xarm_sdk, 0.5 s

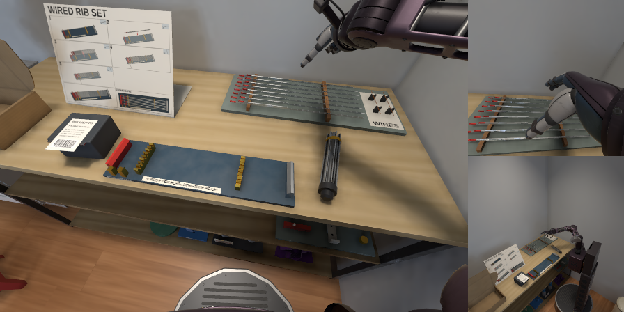R 629 -177 978, 45 36 -82, 82 -54 21, 81, tips 13 -11 103, 20 89 104, 5 90 105, -8 34 56, -18 33 50. Base. Head 2 52. Camera 126 1 1193, 62 2 -79, 4 -100 0
arm.set_servo_cartesian([629.3, -177.1, 977.9, 165.4, -32.3, 64.7])
arm.set_gripper_position(850)
arm.move_thumb(12.6, -10.6, 103.2)
arm.move_index(19.9, 89.0, 104.3)
arm.move_middle(5.3, 89.6, 105.3)
arm.move_ring(-8.3, 33.9, 55.5)
arm.move_little(-18.1, 33.1, 50.4)
base.move(0.0, 0.0, 0.0)
head.move(2.0, 52.0)

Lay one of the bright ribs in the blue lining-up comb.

arm.set_servo_cartesian([628.9, -177.1, 939.0, 165.4, -32.4, 64.7])
arm.move_thumb(12.5, -10.3, 103.3)
arm.move_middle(4.8, 89.6, 105.3)
arm.move_ring(-8.3, 34.1, 55.7)
arm.move_little(-18.0, 33.1, 50.4)
base.move(-0.2, -0.1, 0.0)
